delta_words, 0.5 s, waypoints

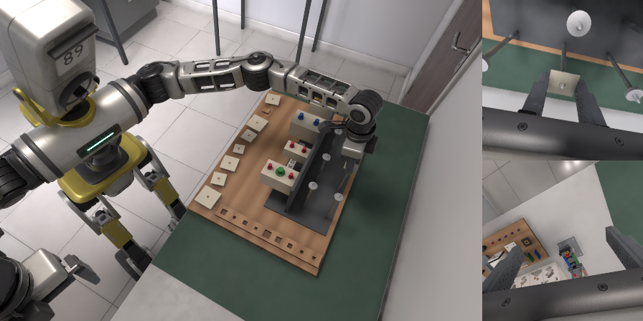R -278 507 66, 0 100 0, 67 0 74, 110. L 308 695 452, 15 99 -8, 48 -1 88, 35. Base. Camera 877, 0 83 55, 100 0 0

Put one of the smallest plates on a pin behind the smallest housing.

R right 1 away 1 tipaway 0 L down 6 tipaway 0 open 12 B500500500
